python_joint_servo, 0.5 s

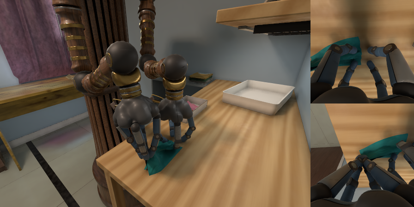R joints -50 -2 57 115 3 -103 -51, 562 -308 867, 20 0 -98, 70 70 14, 4, tips 0 -10 184, 9 0 183, -3 13 182, -9 1 183. L joints -55 23 22 79 -10 -102 -13, 562 -148 819, 0 2 -100, -70 71 2, 50, tips 0 35 179, 35 0 179, 0 -35 178, -35 0 179. Torso joints 482. Base. Camera 825 -540 1178, -62 68 -40, 75 66 -4
right.servo_j([-0.864, -0.029, 1.000, 2.014, 0.054, -1.795, -0.895])
right.gripper.move(0.004)
right.move_thumb(0.000, -0.010, 0.184)
right.move_index(0.009, 0.000, 0.183)
right.move_middle(-0.003, 0.013, 0.182)
right.move_ring(-0.009, 0.001, 0.183)
left.servo_j([-0.957, 0.407, 0.385, 1.386, -0.171, -1.775, -0.220])
left.gripper.move(0.050)
left.move_thumb(0.000, 0.035, 0.179)
left.move_index(0.035, 0.000, 0.179)
left.move_middle(0.000, -0.035, 0.178)
left.move_ring(-0.035, 0.000, 0.179)
torso.move(0.482)
base.move(0.000, 0.000, 0.000)

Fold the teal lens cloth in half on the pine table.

right.servo_j([-0.864, -0.028, 1.001, 2.013, 0.053, -1.795, -0.896])
right.gripper.move(0.000)
right.move_thumb(0.000, 0.013, 0.172)
right.move_index(-0.018, 0.000, 0.169)
right.move_middle(0.000, -0.013, 0.166)
right.move_ring(0.019, 0.000, 0.168)
left.servo_j([-0.957, 0.406, 0.384, 1.379, -0.170, -1.767, -0.219])
left.gripper.move(0.053)
left.move_thumb(0.000, 0.036, 0.178)
left.move_middle(0.000, -0.036, 0.179)
